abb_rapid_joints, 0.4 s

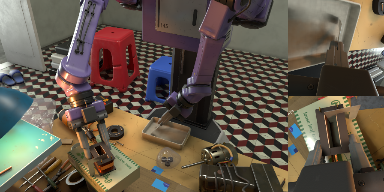R joints 116 -13 11 63 50 -39 -67, 658 24 172, 27 51 -82, 88 -47 0, 43. L joints 118 -4 16 131 -45 39 39, 318 42 45, 17 -55 -82, 7 -82 57, 0. Torso joints 495. Camera 1010 379 649, -72 -44 -54, -52 86 0
T_ROB_R: MoveAbsJ [115.6,-13.3,10.7,62.8,49.7,-38.7,-66.5], vmax, fine, tool0;
T_ROB_R: g_MoveTo 43.5;
T_ROB_L: MoveAbsJ [118.0,-3.6,16.1,130.9,-45.5,39.4,39.0], vmax, fine, tool0;
T_ROB_L: g_MoveTo 0.0;
Set_torso [494.9];

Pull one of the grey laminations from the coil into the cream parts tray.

T_ROB_R: MoveAbsJ [115.5,-13.3,10.7,62.7,49.7,-38.7,-66.5], vmax, fine, tool0;
T_ROB_R: g_MoveTo 33.3;
T_ROB_L: MoveAbsJ [117.7,-4.0,16.1,130.9,-44.9,40.0,38.8], vmax, fine, tool0;
T_ROB_L: g_MoveTo 23.0;
